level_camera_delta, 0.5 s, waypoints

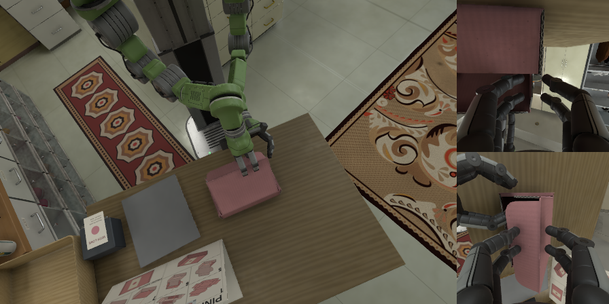R -39 715 247, 12 94 -31, 35 -33 -87, 41, tips 18 -28 146, 18 29 147, -18 29 146, -18 -30 147. L 20 787 296, 40 8 -91, 91 0 40, 28, tips 19 22 147, 18 -22 147, -18 -22 147, -18 22 147. Base. Camera 1771, -12 92 37, 99 13 0

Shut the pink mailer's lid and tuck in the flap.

R500500499500500500501t500500500i500500500m500500500r500503499 L560496538548497517506t500502500i500497500m500498500r500503500 B500500500
